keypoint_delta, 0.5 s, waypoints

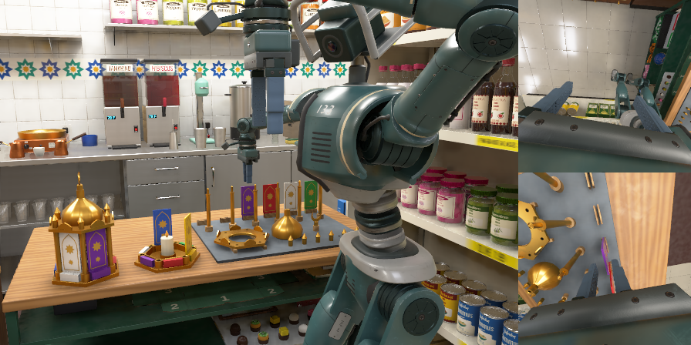R -47 365 1765, 0 100 0, -34 0 94, 26. L 10 54 669, 0 100 0, -17 0 99, 110. Base. Camera 538, 0 19 98, 100 1 0

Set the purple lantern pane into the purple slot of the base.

R500540501501501501502500501 L500500500 B500500500
